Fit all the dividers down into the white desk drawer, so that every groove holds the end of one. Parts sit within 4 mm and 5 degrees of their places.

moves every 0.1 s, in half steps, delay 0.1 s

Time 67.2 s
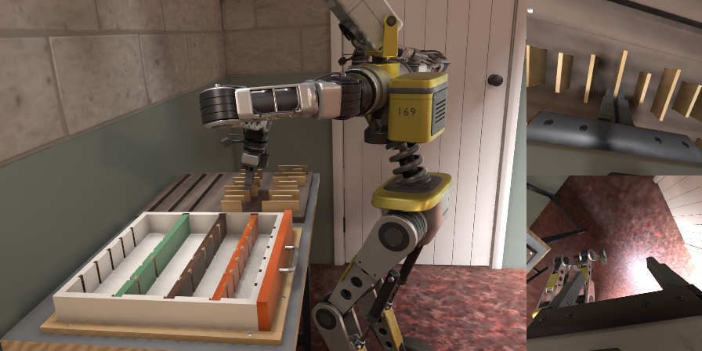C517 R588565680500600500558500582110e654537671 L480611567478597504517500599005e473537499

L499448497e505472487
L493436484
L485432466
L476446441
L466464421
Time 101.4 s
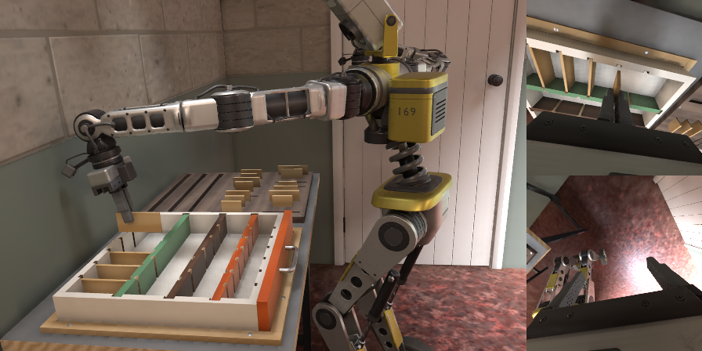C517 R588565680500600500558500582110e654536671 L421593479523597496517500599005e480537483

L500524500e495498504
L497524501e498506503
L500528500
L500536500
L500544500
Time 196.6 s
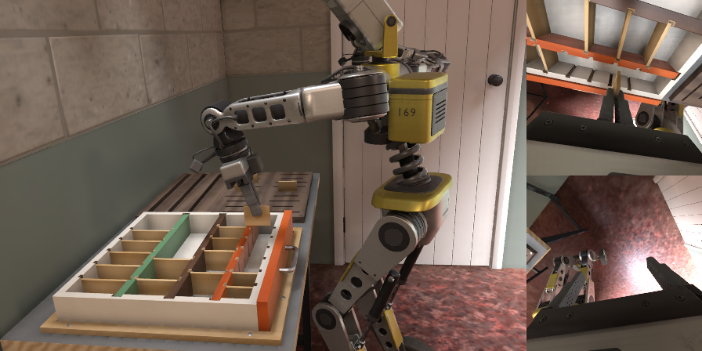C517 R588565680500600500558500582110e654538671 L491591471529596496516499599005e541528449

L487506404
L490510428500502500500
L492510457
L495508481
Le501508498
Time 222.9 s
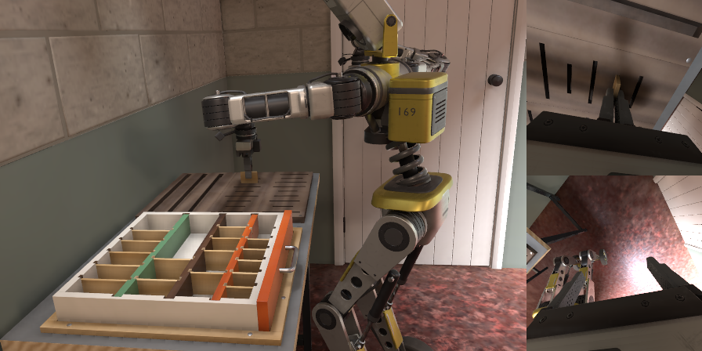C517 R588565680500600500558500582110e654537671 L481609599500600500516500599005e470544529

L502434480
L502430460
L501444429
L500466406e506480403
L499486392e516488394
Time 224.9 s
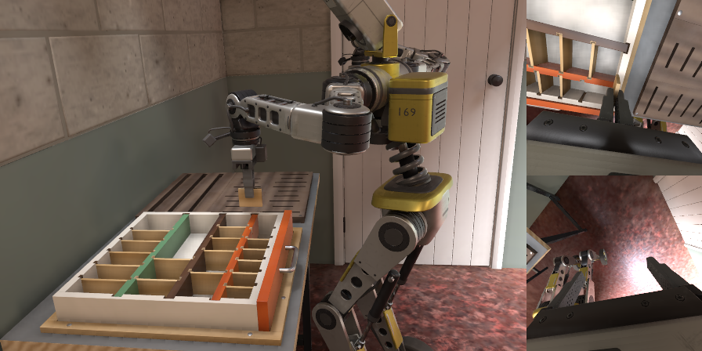C517 R588565680500600500558500582110e654537671 L487591500500600501517499598005e537543448

L525508431e578506504
L514508458e543504506
L505506480
hold
hold
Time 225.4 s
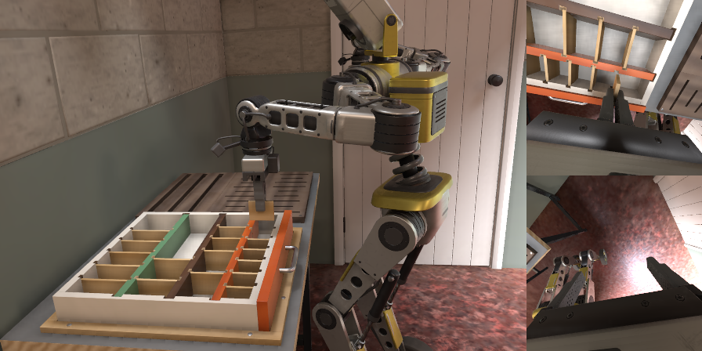C517 R588565680500600500558500582110e654537671 L492593484500600501517499598005e555544449

hold
L502512501
L502524501
L500526500
L500524500499500502500
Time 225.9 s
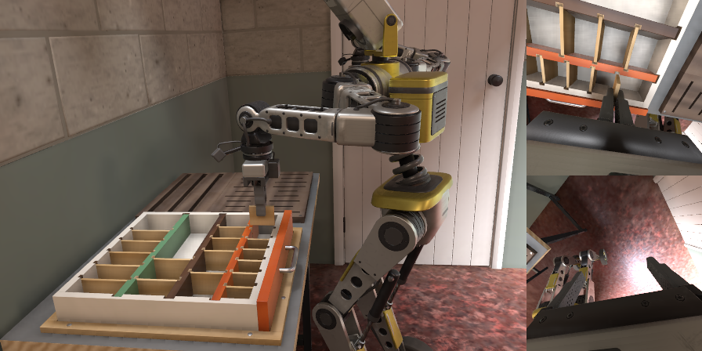C517 R588565680500600500558500582110e654537671 L492596484500600500517500598005e555544449

L500532500
L500540500e499512502
L500544500
L500544500
L500534500
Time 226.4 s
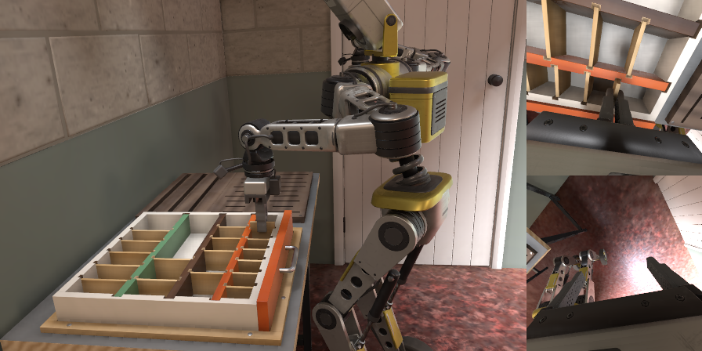C517 R588565680500600500558500582110e654537671 L492606484500600500517500599005e556545449

L500520500
L500510500
hold
hold
L500502500500500500529
hold
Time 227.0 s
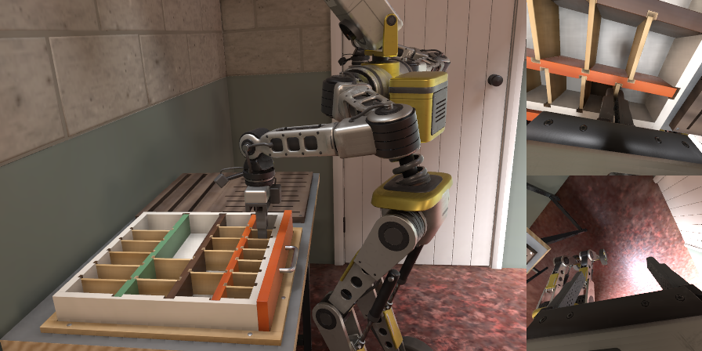C517 R588565680500600500558500582110e654537671 L492610484500600500517500598005e555545449

hold
hold
hold
L500492500
L500482500
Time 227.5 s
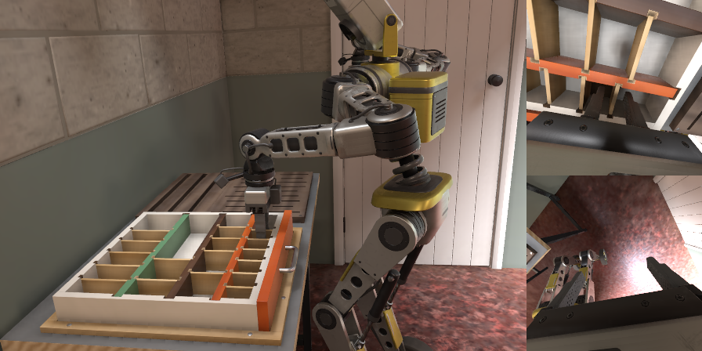C517 R588565680500600500558500582110e654537671 L492610484500600500517500598034e555545449

L500470500
L499458502e504504500
L497442510
L495428522
L493420528
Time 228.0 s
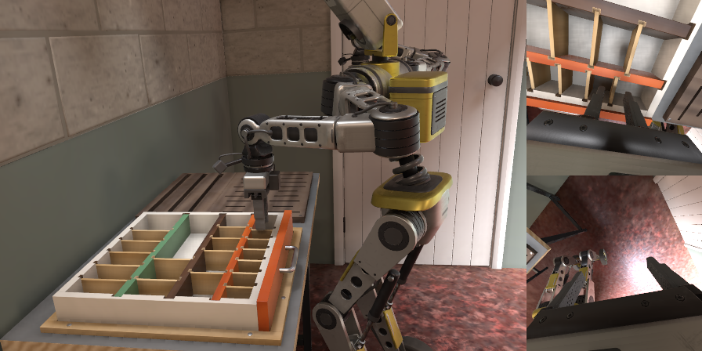C517 R588565680500600500558500582110e654536671 L492600485500600500517500599034e555545449

L491416532
L489426540e448470494
Re501502498 L485444551e439460498
L480466564e427464500
L476484576e408476508
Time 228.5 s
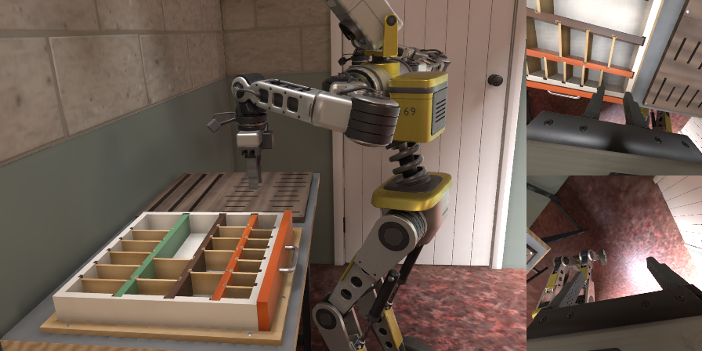C517 R588565680500600500558500582110e654537671 L489580495500600499517501598034e543538448

L475496589e392488517
L478500597e380502530
L481500595
L484500587
L489500565
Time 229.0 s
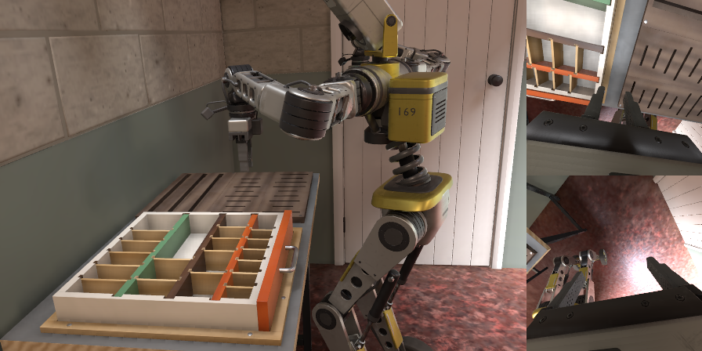C517 R588565680500600500558500582110e654537671 L484578516500600499517501598034e513536454

L494500540
L497500517
L500500504
hold
hold
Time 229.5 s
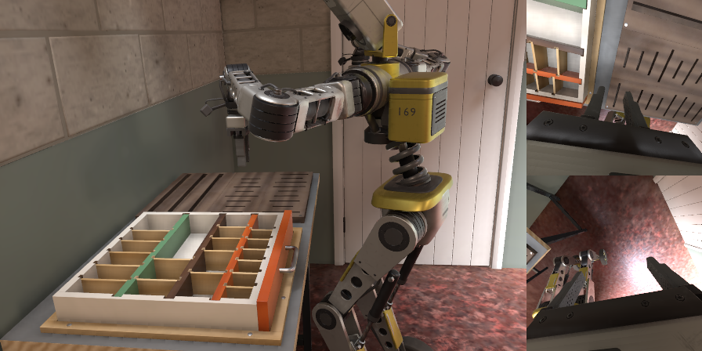C517 R588565680500600500558500582110e654537671 L482578529500600500517501598034e502537461

hold
hold
hold
hold
hold
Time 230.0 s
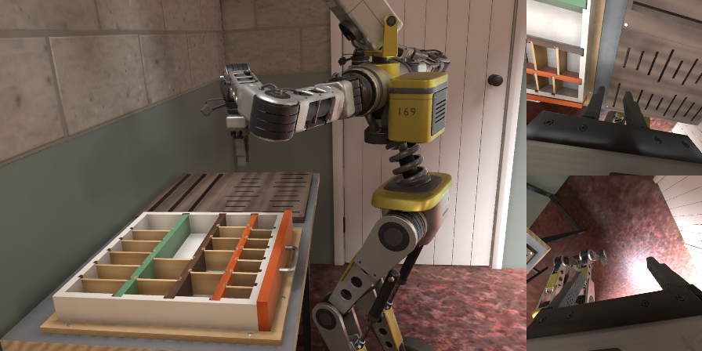C517 R588565680500600500558500582110e654537671 L482578528500600500517500598034e502537461

hold
hold
hold
hold
hold
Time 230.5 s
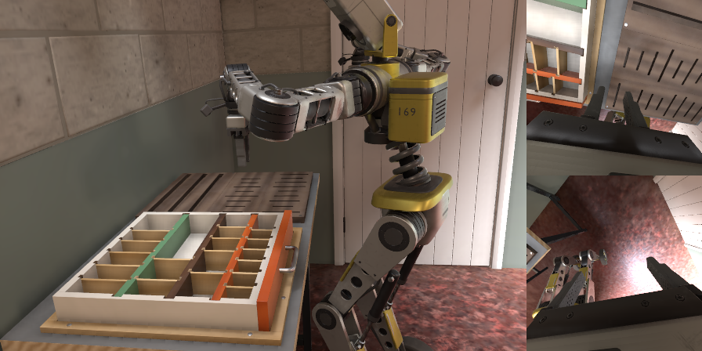C517 R588565680500600500558500582110e654537671 L482578528500600500517500598034e502537461

done
